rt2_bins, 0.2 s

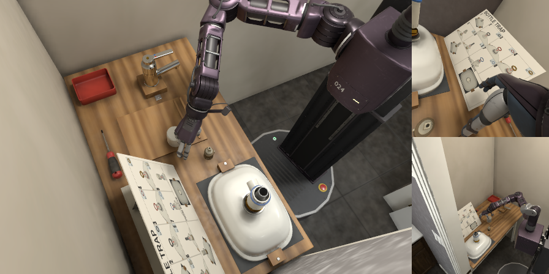R 536 -207 147, 0 2 -100, 93 37 1, 78, tips 12 -6 105, 20 85 105, 5 85 105, -8 34 55, -18 33 50. Camera 791 102 1021, -32 -31 -90, -77 63 6

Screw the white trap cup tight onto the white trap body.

0 125 91 111 127 128 126 9 128 128 128 128 128 128 128 128 128 128 128 128 128 128 128
